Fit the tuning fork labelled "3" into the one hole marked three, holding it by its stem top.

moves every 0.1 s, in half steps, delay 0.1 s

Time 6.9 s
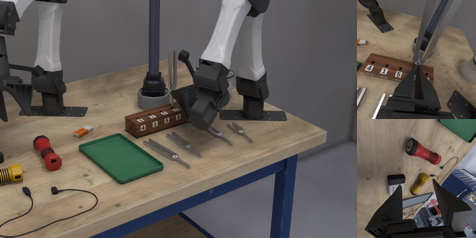C525 R397662587519584449588463471075 L496666638446548570575490565006

L501516504503500498500
L501514504502500499500
L498510504
hold
hold
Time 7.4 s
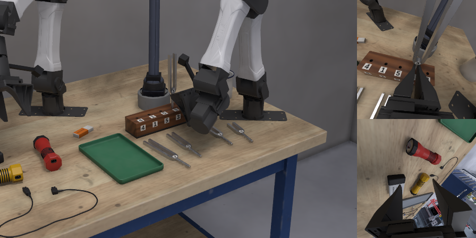C525 R397662587519584449588463471075 L496669638446547570575489565006

L500504503503500500500
hold
hold
hold
L501508504500502500509
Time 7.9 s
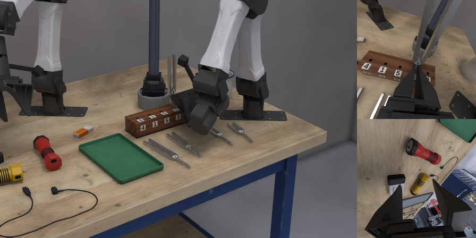C525 R397662587519584449588463471075 L495669638447547570575489565006

L502516503
L504520505500502500500
L504520505499502498500
L504522505490504490500
L508528504478504482500
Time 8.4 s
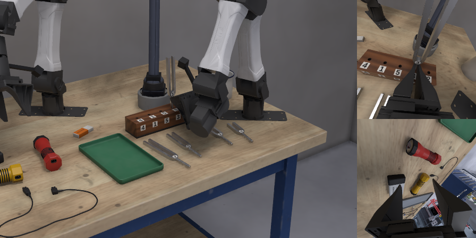C525 R397662587519584449588463471075 L495671638447547570576489565007

L508532504468506475500
L508536504464508473500
L511538504465508471509
L512540503468508472500
L512538503481506479500
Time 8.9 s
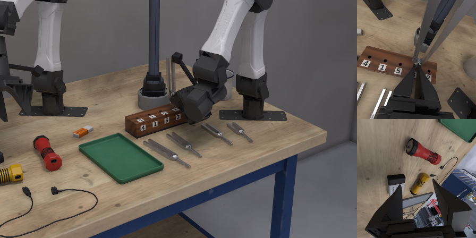C525 R397662587519584449588463471075 L496673638454564561574490567007

L511530501495502491500
L508522501
L510516503
hold
hold
L505508504500500497533
